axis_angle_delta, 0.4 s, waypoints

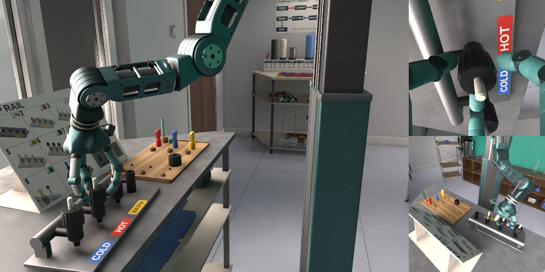R 425 260 98, -9 7 -99, -77 62 11, 49, tips 0 -33 152, 28 16 152, -28 16 153. Base. Camera 43 930 439, 18 -94 -29, -98 -18 -3

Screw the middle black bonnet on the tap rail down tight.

position: -0.1 -0.1 0.0; rotation: 0.01 0.00 1.00 50.4; gripper: 4.8; thumb: 0.0 0.1 0.0; index: 0.0 0.0 0.0; middle: 0.0 0.0 0.0
base: 0.0 0.0 0.0
